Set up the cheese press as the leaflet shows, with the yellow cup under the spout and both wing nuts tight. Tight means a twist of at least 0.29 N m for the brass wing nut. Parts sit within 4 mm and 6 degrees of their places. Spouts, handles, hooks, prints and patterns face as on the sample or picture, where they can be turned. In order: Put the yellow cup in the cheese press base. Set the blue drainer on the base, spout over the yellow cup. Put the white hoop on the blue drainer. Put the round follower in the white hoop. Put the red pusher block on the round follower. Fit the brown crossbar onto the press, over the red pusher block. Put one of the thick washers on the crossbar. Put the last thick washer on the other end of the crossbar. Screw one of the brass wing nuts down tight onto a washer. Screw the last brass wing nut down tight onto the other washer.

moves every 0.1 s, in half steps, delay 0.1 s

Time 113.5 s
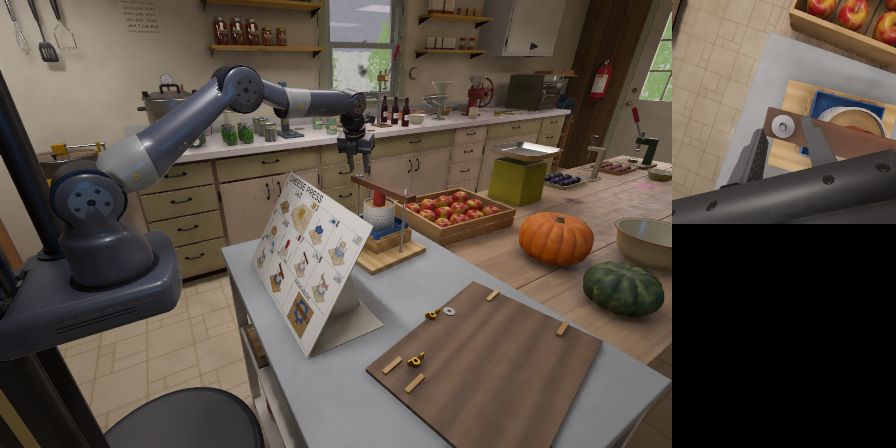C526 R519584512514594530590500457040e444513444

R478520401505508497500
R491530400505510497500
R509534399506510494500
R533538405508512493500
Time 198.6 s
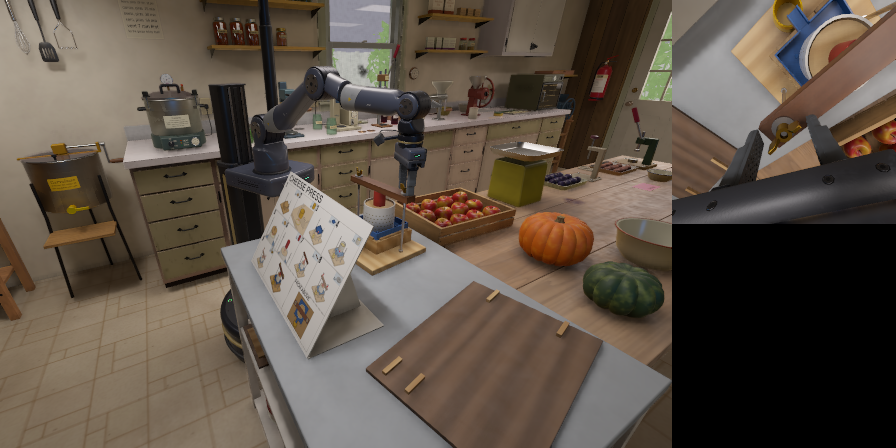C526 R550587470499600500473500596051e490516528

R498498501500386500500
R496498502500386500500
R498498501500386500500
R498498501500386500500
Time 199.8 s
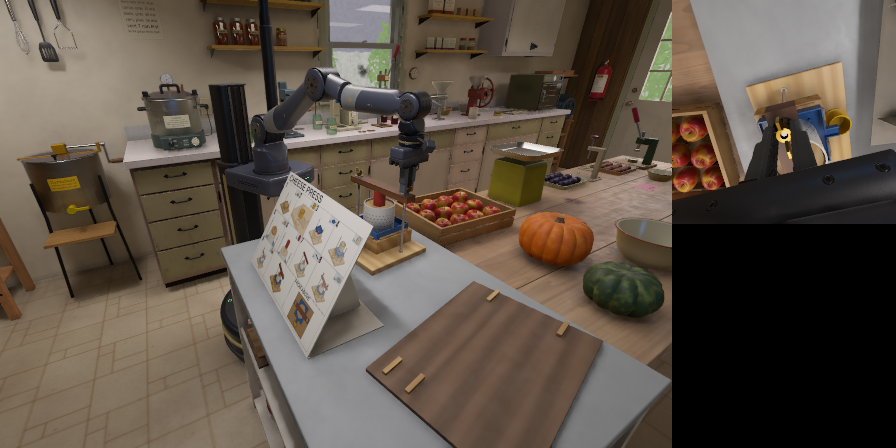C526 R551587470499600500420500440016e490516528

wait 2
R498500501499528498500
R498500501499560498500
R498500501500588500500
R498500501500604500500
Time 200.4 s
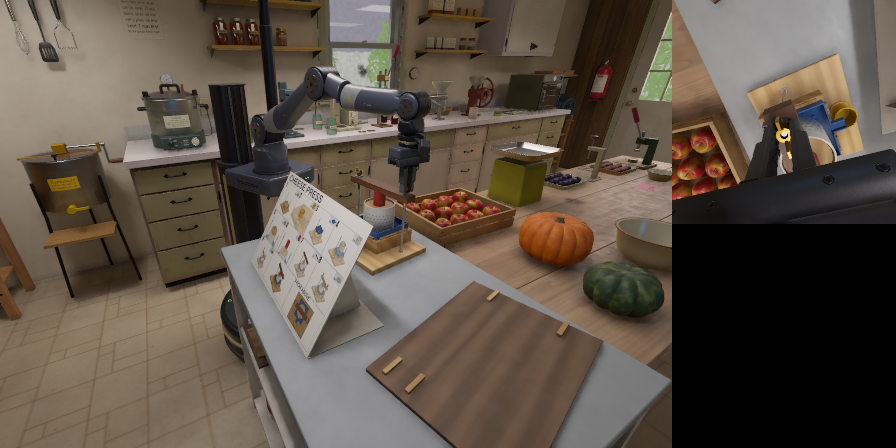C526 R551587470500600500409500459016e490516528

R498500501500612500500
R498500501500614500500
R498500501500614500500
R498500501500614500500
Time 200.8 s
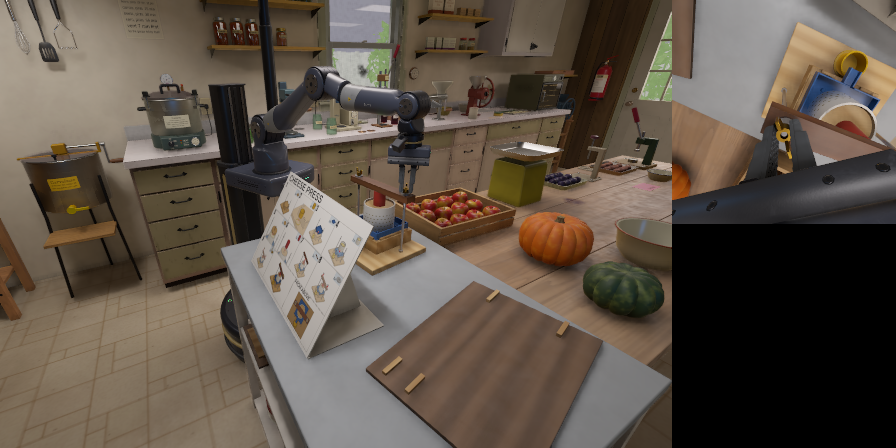C526 R550587470500600500408500538016e490516528

R498500501500614500500
R498500501500616500500
R500500500500616500500
R500500500500614500500
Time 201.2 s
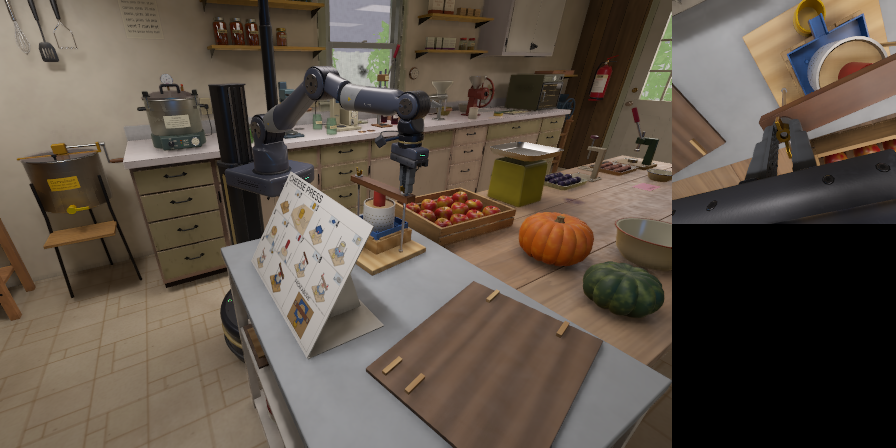C526 R550587470500600500468500595016e490515528

R500500500500614500500
R500500500500616500500
R500500500499616498500
R500500500499614498500
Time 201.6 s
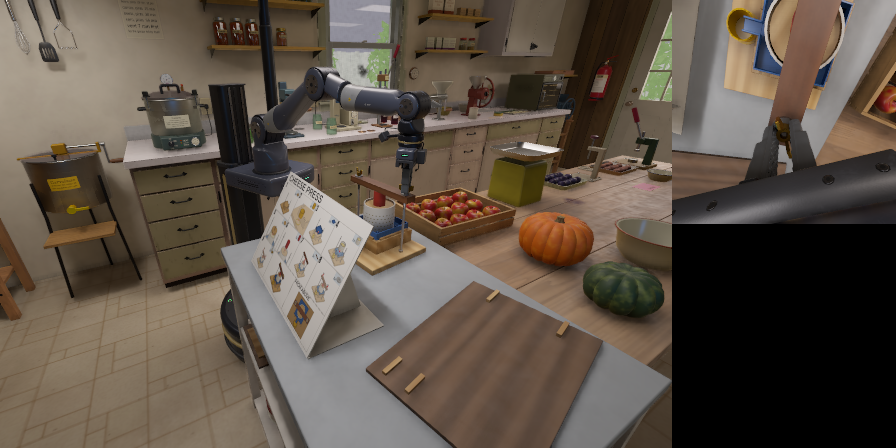C526 R550587470499600500551501586016e490516528

R499500498500614500500
R499500498500614500500
R499500498500616500500
R499500498499614498500
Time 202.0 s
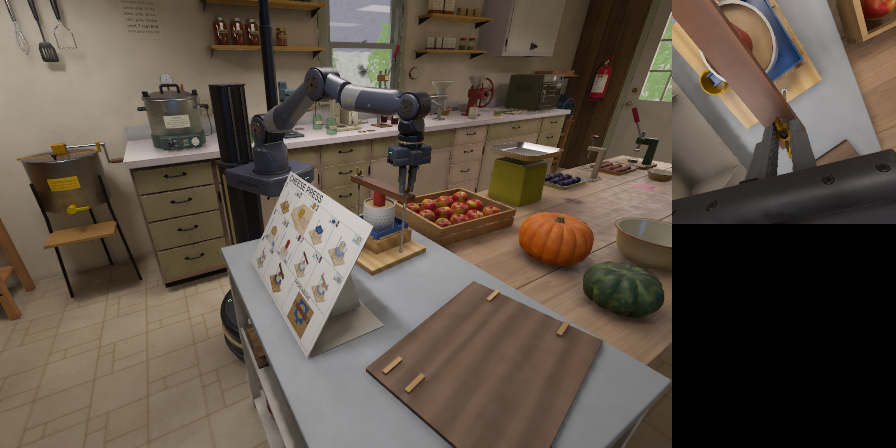C526 R550587470499600500598501518016e490516528

R497500499497614499500
R497500499498614501500
R497500499500614500500
R497500499500614500500
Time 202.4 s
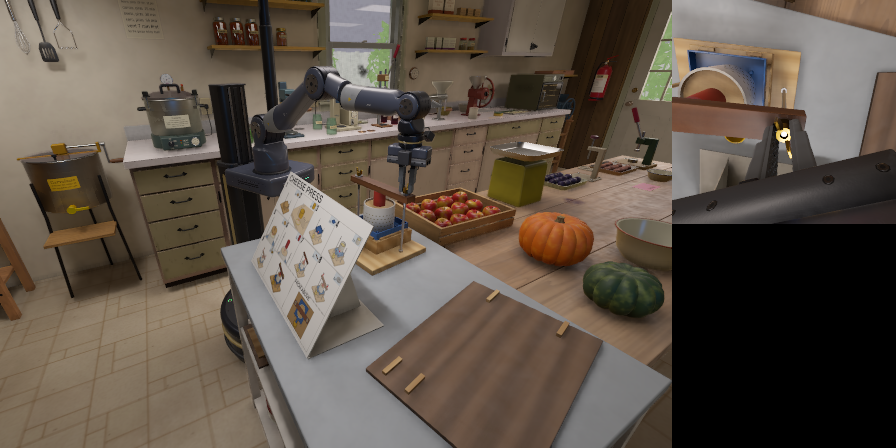C526 R551587470499600500578500437016e490516528

R497500499500614500500
R497500499500614500500
R497500499500614500500
R497500499500608500500
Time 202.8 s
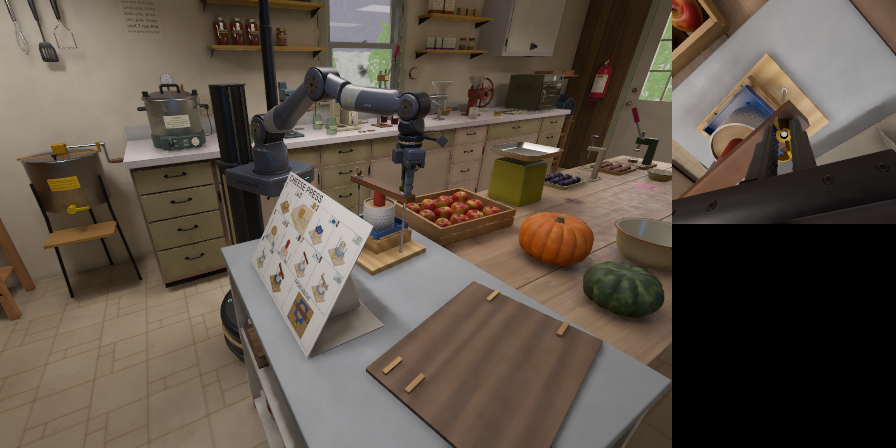C526 R551587470500600500504500400016e490516528

R497500499500582500500
R498500501498546501535
R498500501498508501500
R498498501500474500500
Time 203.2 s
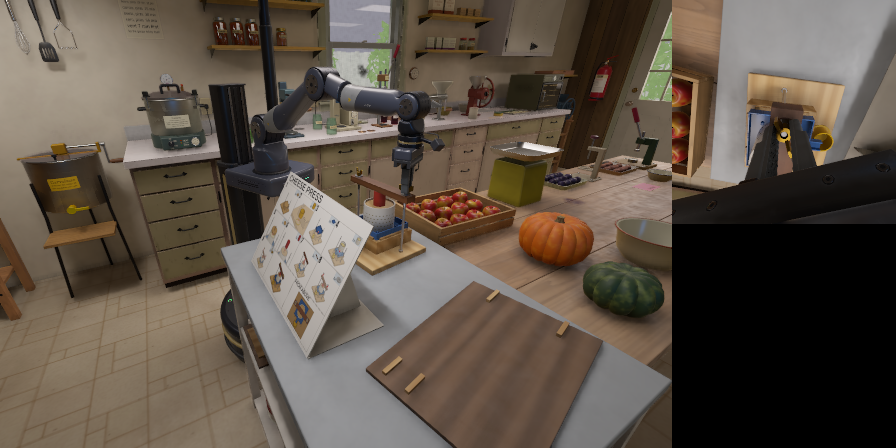C526 R551587470500600500446499416018e490516528

R498496501500434500500
R498498501500402500500
R498498501500388500500
R498498501500386500500
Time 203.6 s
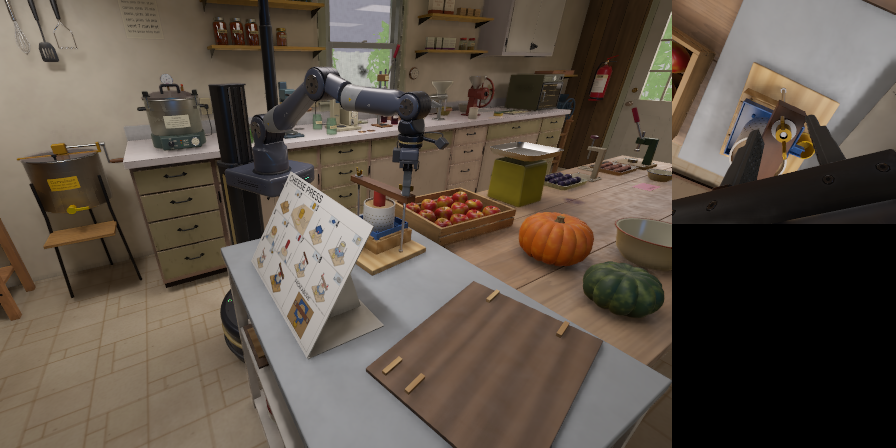C526 R551588470499600499488499401051e490516528

R496498502502386499500
R496498502502386499500
R498498501500384500500
R498498501500386500500
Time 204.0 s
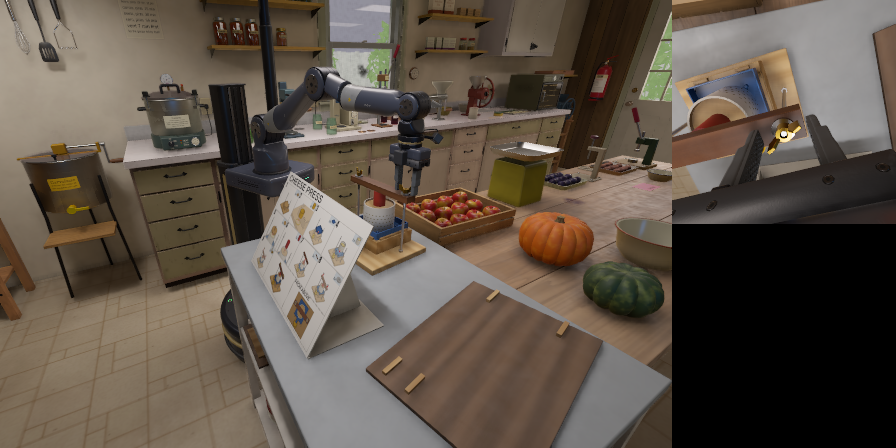C526 R550588470500600500567500425051e490516528

R498500501500384500500
R498500501500384500500
R498498501500386500500
R498498501500390500460
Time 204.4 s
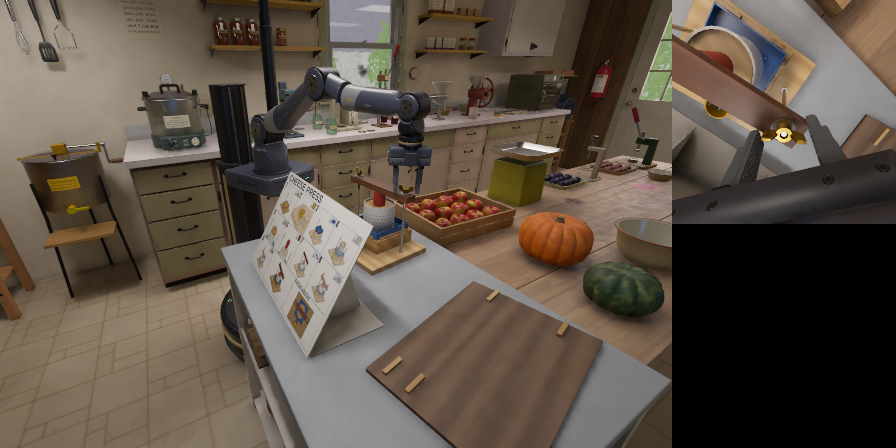C526 R550588470499600500600501502051e490516528

R498498501500404500500
R498498501500424500500
R498498501500458500500
hold
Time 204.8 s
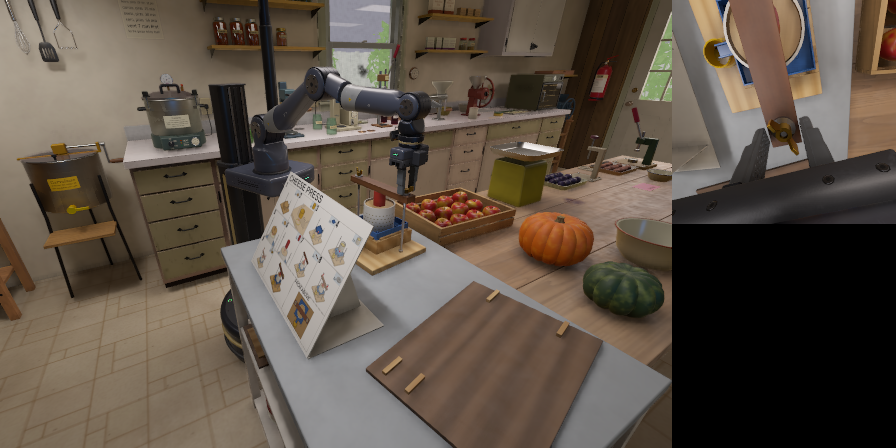C526 R551588470499600499574501567032e490516528

hold
hold
hold
R498498501502500499495
hold
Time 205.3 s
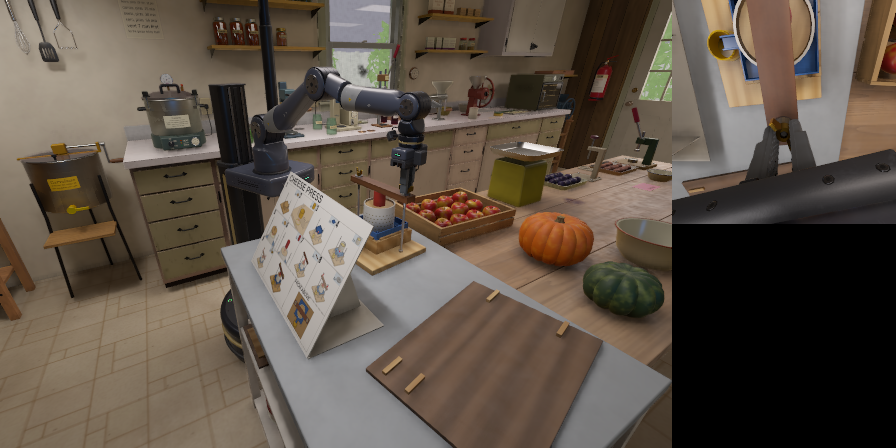C526 R551588470499600499571501571015e490516528

hold
R498498501500522500500
R498498501499548498500
R498498501499570498500
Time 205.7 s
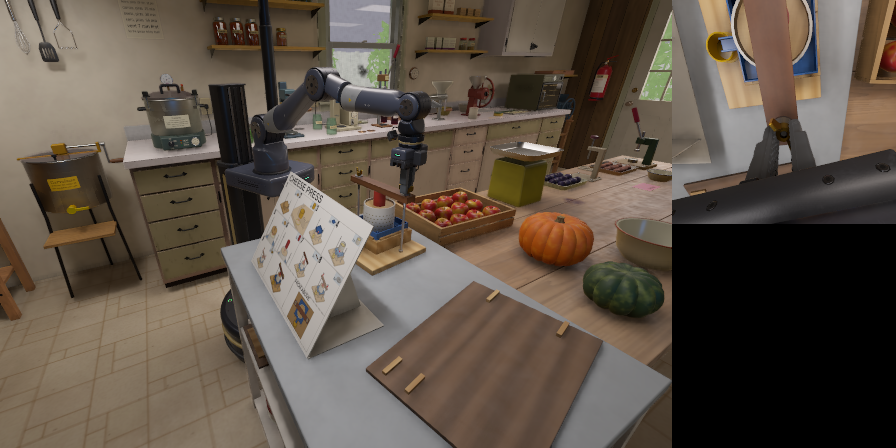C526 R551588470499600500575500566015e490516528

R498498501500586500500
R498498501500592500500
R498498501500592500500
R498498501500592500500
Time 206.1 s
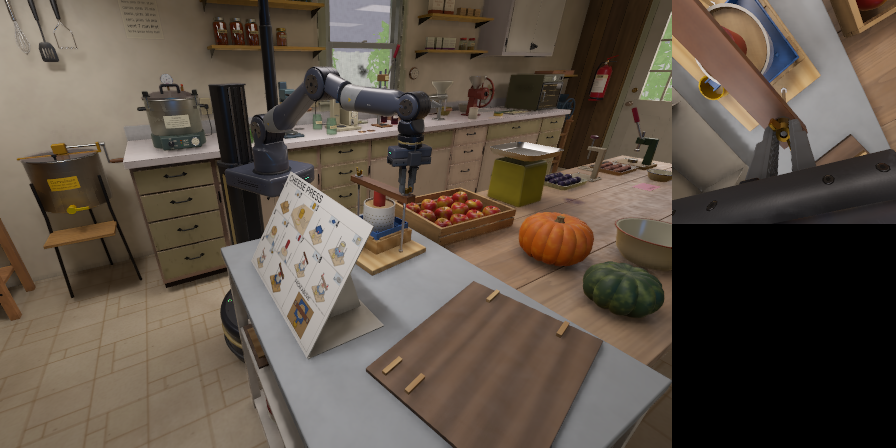C526 R550588470500600500599500512015e490516528

R498498501500592500500
R498498501500592500500
R498498501500590500500
R498498501500570500500
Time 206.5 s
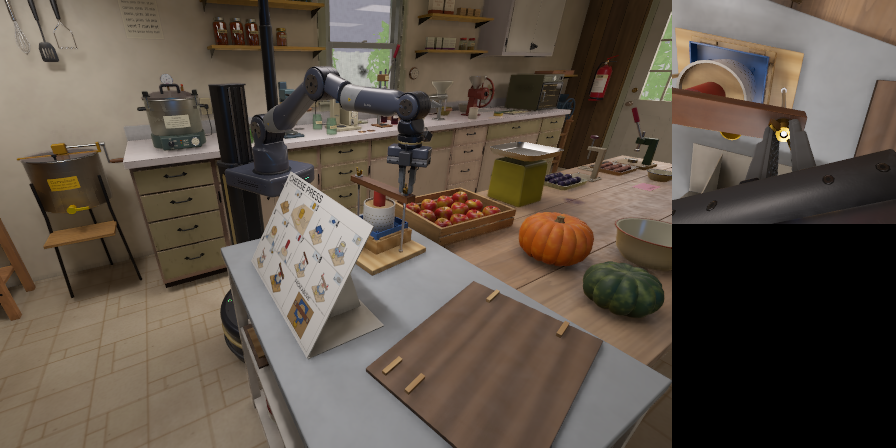C526 R550588470500600500584500446015e490516528

R498498501500552500500
R498498501500546500500
R498498501500546500500
R498498501500548500500
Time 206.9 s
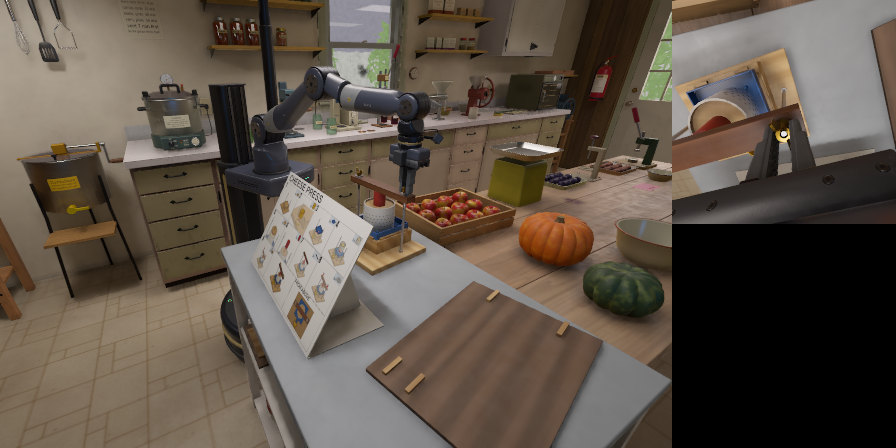C526 R550588470500600500551500414015e490516528

R498498501500550500500
R498498501500550500500
R498498501500550500500
R498498501500548500500
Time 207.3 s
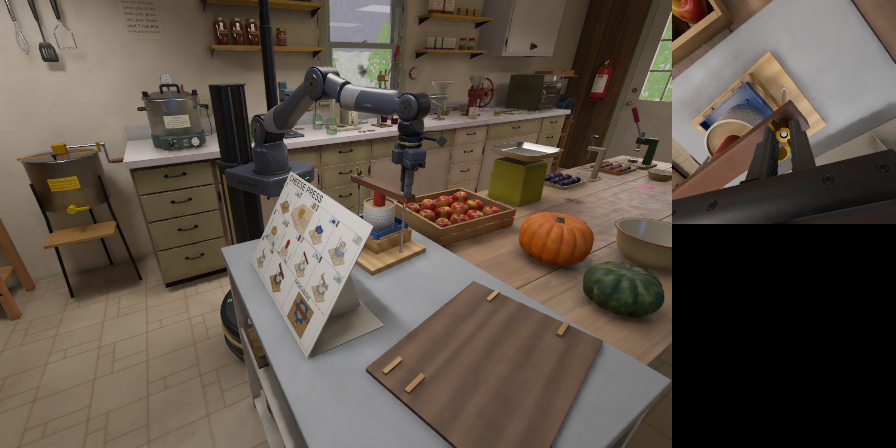C526 R550588470500600500517500402015e490516528

R498498501500548500500
R498498501500536500500
R498498501500524500500
R498498501500520500500
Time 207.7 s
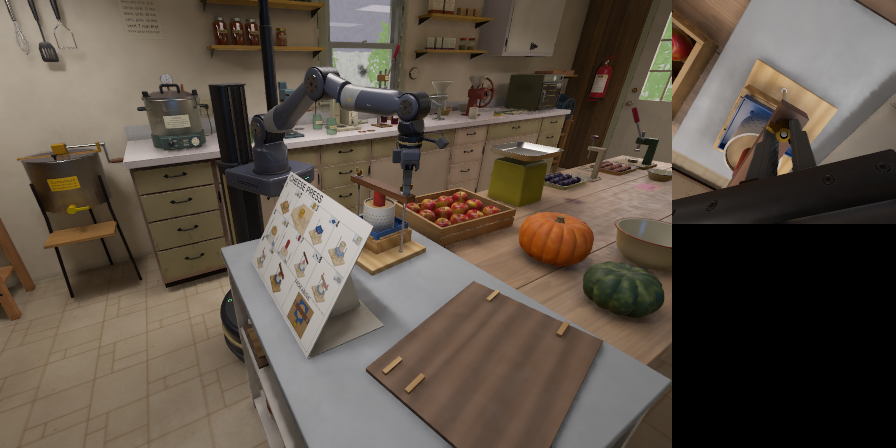C526 R550588470500600500486500401016e490516528

R498498501500494500500
hold
hold
hold
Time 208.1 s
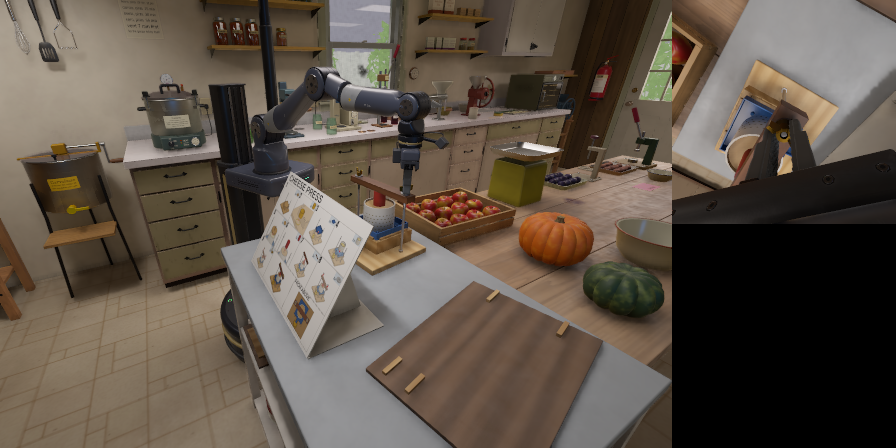C526 R551588470500600500485500401015e490516528

hold
R498498501500500500516
hold
hold
hold
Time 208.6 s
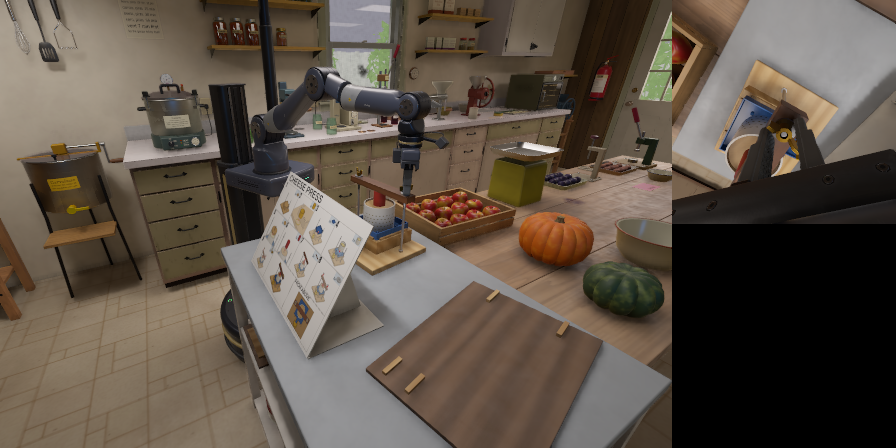C526 R551588470500600500485500401030e490516528

R496492502
R496474502
R495454503500500500540
R492440507500500500540
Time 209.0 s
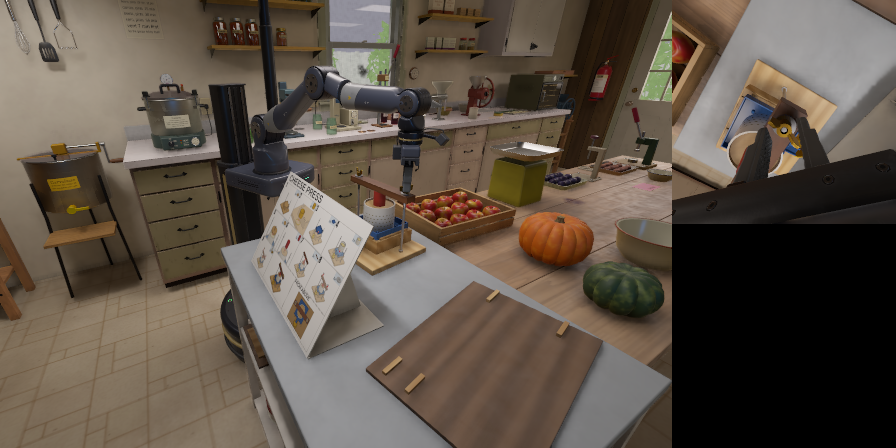C526 R550584470499600500485500401031e489515528

R480438518500500500540
R459452538500500500540
R444468556500500500540
R436478562500500500540
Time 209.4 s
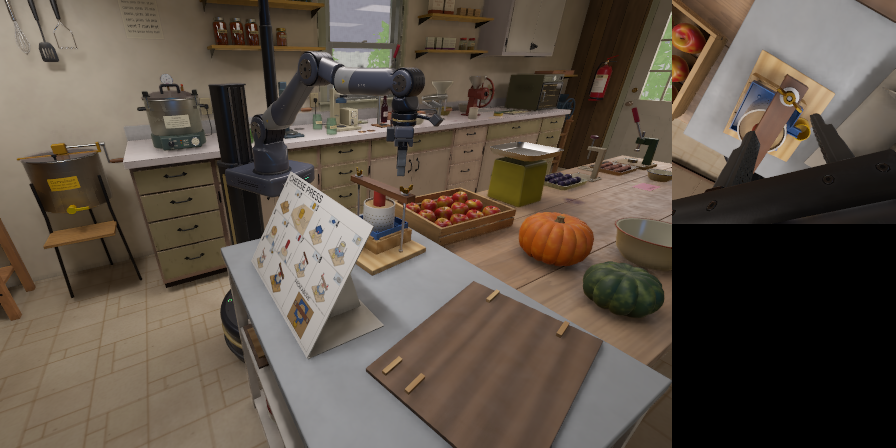C526 R544573476500600500485500401064e485505532

R438484561500500500540
R437486559500500500532
R446490552
R459492538
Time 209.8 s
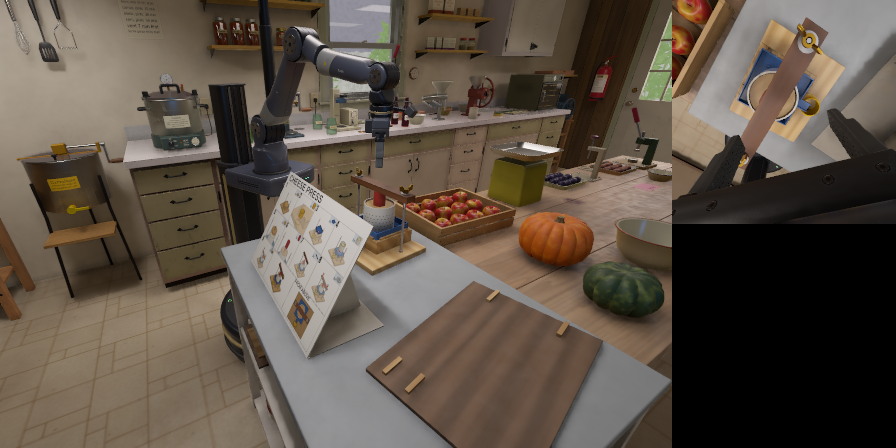C526 R531570488500600499485499401100e473488544

R477494524
R490496510
hold
hold
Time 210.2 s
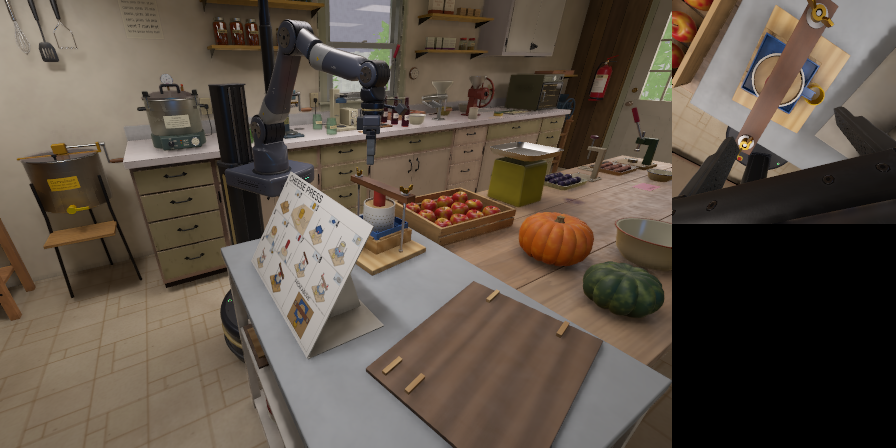C526 R527569493500600499485499401110e469483548

hold
hold
hold
hold
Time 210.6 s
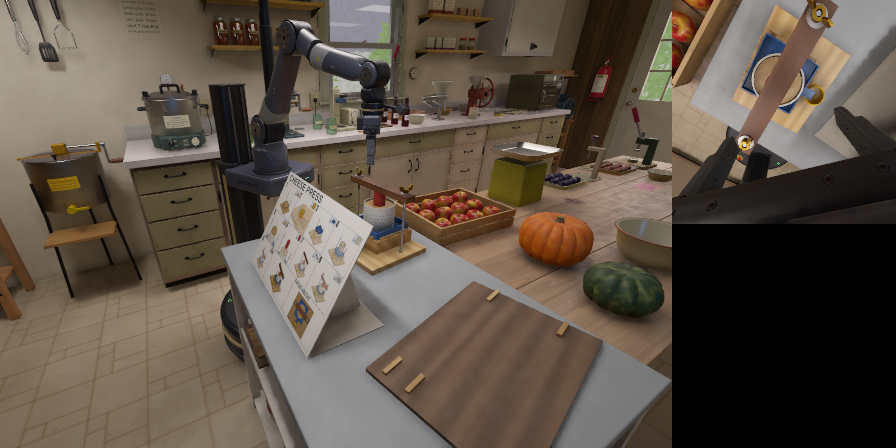C526 R527569492500600500485500401110e469483548

hold
hold
hold
hold
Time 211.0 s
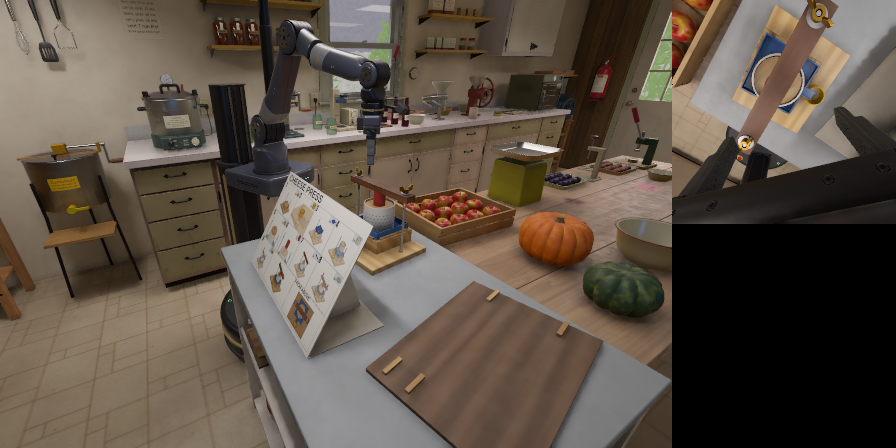C526 R527569492500600500485500401110e469483548

done
